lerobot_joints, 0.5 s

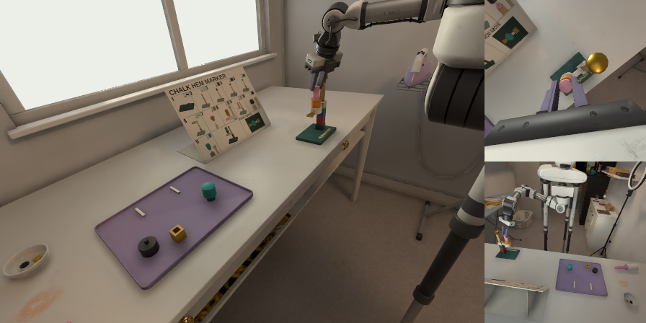R joints 112 105 -86 109 -90 73 39, 555 -447 211, 26 -26 -93, -65 -76 4, 24. Torso joints 626. Base. Camera 368 419 436, 46 -72 -52, -87 -47 -11
{"j1.pos": 112.4, "j2.pos": 104.5, "j3.pos": -86.4, "j4.pos": 109.1, "j5.pos": -90.1, "j6.pos": 72.8, "j7.pos": 39.3, "grip.pos": 22, "t1.pos": 625.9, "forward.pos": 0.0, "left.pos": 0.0, "turn_left.pos": 0.0}

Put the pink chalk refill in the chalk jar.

{"j1.pos": 112.4, "j2.pos": 103.9, "j3.pos": -87.4, "j4.pos": 109.5, "j5.pos": -91.2, "j6.pos": 72.1, "j7.pos": 39.8, "grip.pos": 19, "t1.pos": 625.8, "forward.pos": 0.0, "left.pos": -0.1, "turn_left.pos": 0.0}
